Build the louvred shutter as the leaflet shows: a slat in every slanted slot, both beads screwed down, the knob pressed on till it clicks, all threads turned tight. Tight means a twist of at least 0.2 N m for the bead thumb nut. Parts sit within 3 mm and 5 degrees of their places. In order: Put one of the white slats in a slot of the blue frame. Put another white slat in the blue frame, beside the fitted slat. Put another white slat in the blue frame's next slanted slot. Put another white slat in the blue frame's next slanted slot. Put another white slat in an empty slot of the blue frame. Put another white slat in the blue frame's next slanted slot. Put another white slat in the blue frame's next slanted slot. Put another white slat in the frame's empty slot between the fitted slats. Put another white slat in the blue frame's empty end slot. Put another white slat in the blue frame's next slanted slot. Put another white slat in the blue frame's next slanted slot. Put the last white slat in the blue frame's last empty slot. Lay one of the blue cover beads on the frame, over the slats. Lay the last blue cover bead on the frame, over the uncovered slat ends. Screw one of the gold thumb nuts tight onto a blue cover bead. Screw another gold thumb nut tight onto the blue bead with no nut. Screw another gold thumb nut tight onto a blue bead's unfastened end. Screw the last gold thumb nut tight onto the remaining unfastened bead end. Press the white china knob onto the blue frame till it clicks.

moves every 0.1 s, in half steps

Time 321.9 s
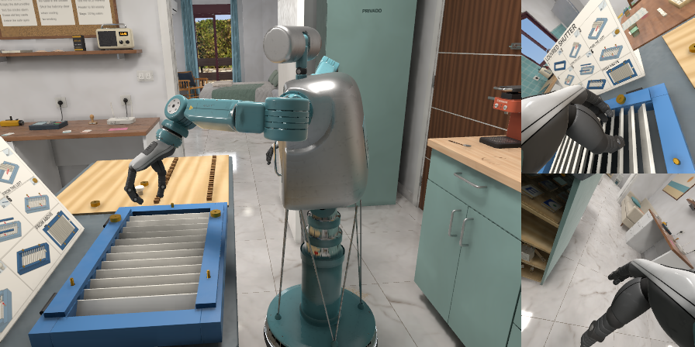C520 R522642682507600498404508527096t515488623i521606624m504606625e579534702 L429593467500600499579500561039t515480625i521426626m504426625e511544443

L441506596500482500500
L437504596500482500500
L433506593500482500500
L428506590500484500500e381554577
L421504583500486500500e394536585
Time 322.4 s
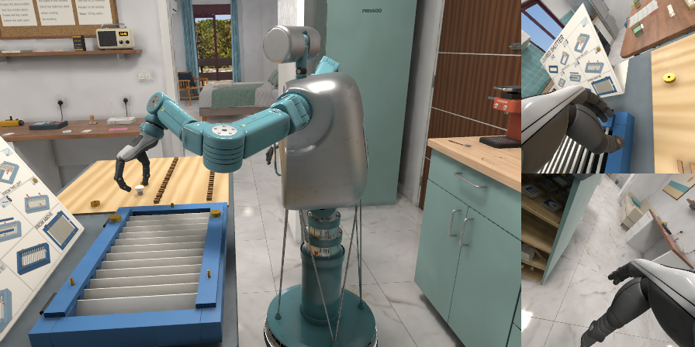C520 R522642682508600498404508527096t515488623i521606624m504606625e579534702 L411594491501600500568500573039t515480625i521426626m504426625e476562457

L413504573500486502500e408522588
L403504559500488502500e422516589
L396504543500492502500
L394508531500494502500
L398514521500496502500
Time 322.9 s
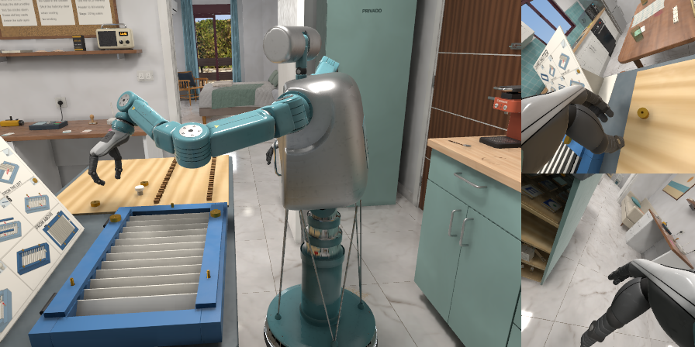C520 R522642682507600498404508527096t515488623i521606624m504606625e579534702 L386595506501600500560499580039t515480625i521426626m504426625e456565481

L422536513500498502500
L450556507
L478562500
L492552498
L498530498
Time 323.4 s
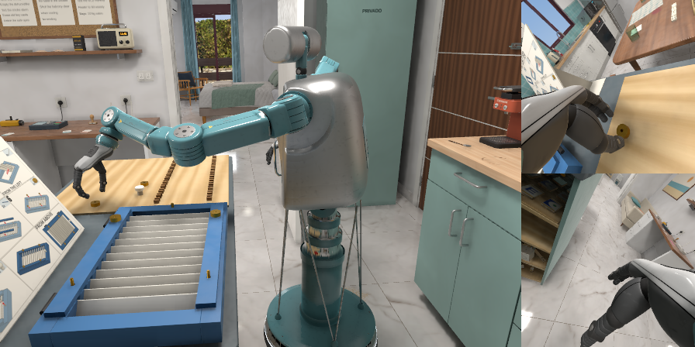C520 R522642682507600498404508527096t515488623i521606624m504606625e579534702 L374607508501600500559500581039t515480625i521426626m504426625e452569491

L500510498
hold
hold
hold
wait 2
L498500502
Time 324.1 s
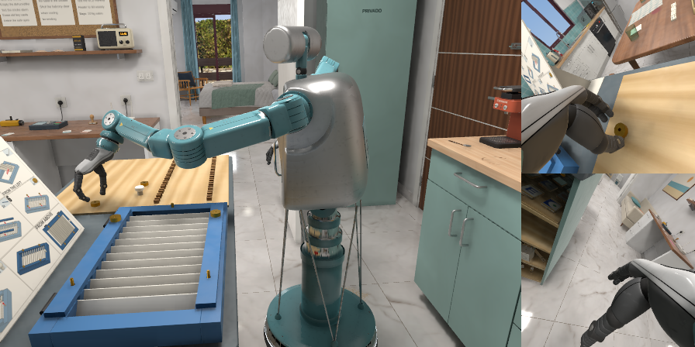C520 R522642682507600498404508527096t515488623i521606624m504606625e579534702 L374609508500600500559500580039t515480625i521426626m504426625e452569491

hold
hold
hold
L498514500
L498526500
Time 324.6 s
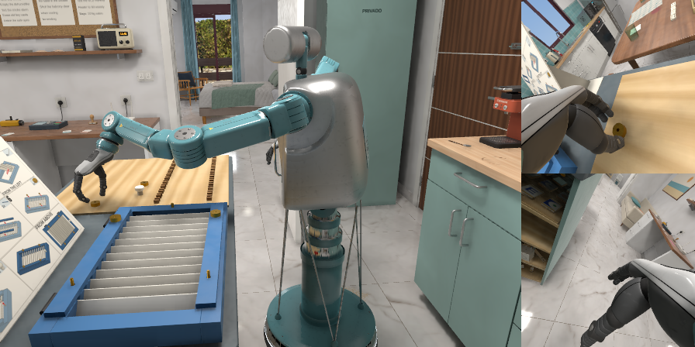C520 R522642682507600498404508527096t515488623i521606624m504606625e579534702 L374610508500600500559500580039t515480625i521426626m504426625e452570491

L498520500e501518506
Le502528513
Le505536517
Le504538521
Le503536525
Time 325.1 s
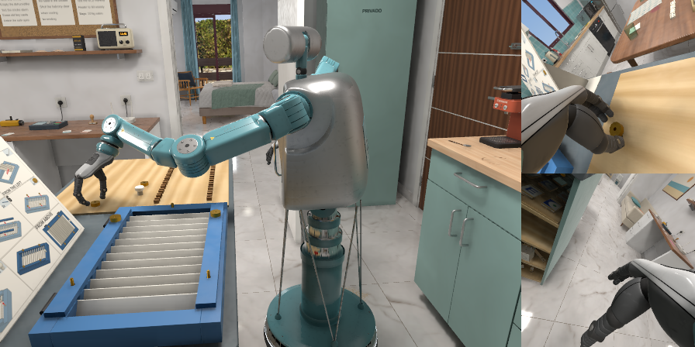C520 R522642682507600498404508527096t515488623i521606624m504606625e579534702 L373612508500600500559500580039t515480625i521426626m504426625e453577494

Le505536527
Le504534531
Le504532533
Le505530538
Le505528540
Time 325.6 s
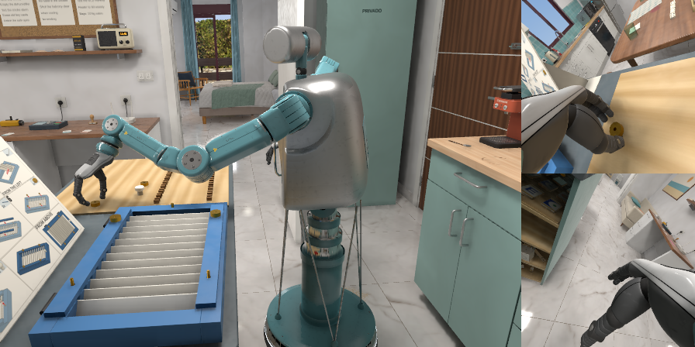C520 R522642682507600498404508527096t515488623i521606624m504606625e579534702 L373612508500600500560500580039t515480625i521426626m504426625e454586503

Le504524542
Le504520544
Le505518546
Le505514548
Lt500496500i500502500m500502500e505512548
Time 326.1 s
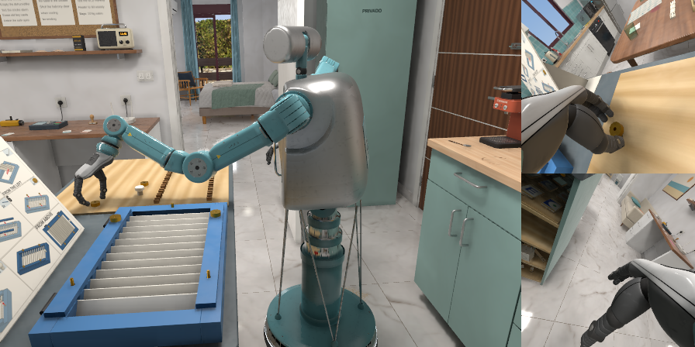C520 R522642682507600498404508527096t515488623i521606624m504606625e579534702 L373612508500600500560500580039t515480625i521426626m504426625e455591514

L500510500t500493500i500506500m500505500
L500520500
L500516500t500494500i500506500m500505500
Lt500494500i500506500m500505500
Lt500494500i500506500m500505500
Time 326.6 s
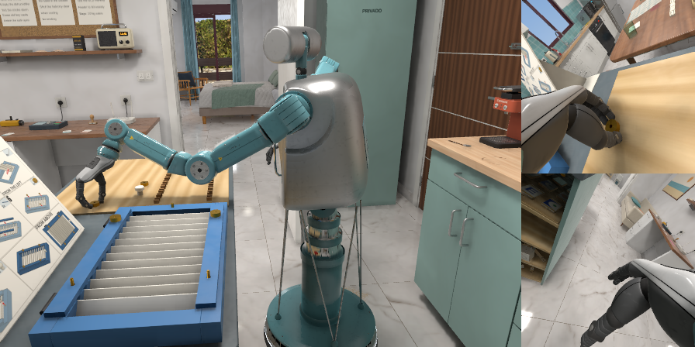C520 R522642682507600498404508527096t515488623i521606624m504606625e579534702 L373615508500600500559500580022t515472625i521434626m504433625e456593518

Lt500494500i500506500m500505500
Lt500500499i500501499m500505500
Lt500493498i500505498m500501499
Lt501487496i499508497m500502498
Lt502481494i499511497m500503498
